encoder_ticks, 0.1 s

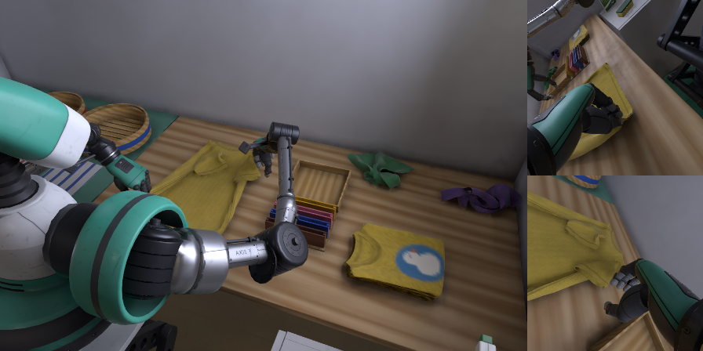R joints 52 31 -33 75 62 -68 -25, 623 -181 902, 3 2 -100, 72 69 4, 34, tips 15 22 124, 21 71 126, 4 71 125, -12 72 122, -27 74 109. L joints 30 42 -31 119 77 -87 -43, 372 103 903, 1 3 -100, 5 100 3, 0, tips 15 -40 125, 21 -53 126, 6 -50 127, -13 -47 121, -28 -49 109. Torso joints 273. Base. Camera -257 -536 1680, 71 29 -65, 35 -94 -3
2637,2401,1668,2906,2752,1269,1761,34,15,22,124,21,71,126,4,71,125,-12,72,122,-27,74,109,2388,2523,1700,3406,2927,1060,1554,0,15,-40,125,21,-53,126,6,-50,127,-13,-47,121,-28,-49,109,273,0,0,2048

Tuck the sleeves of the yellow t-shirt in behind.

2637,2401,1668,2906,2752,1269,1761,34,15,22,124,21,71,126,4,71,124,-12,72,122,-27,74,109,2418,2493,1658,3408,2881,1045,1599,0,20,-79,105,19,-32,116,5,-38,120,-13,-48,122,-28,-49,109,273,0,0,2048
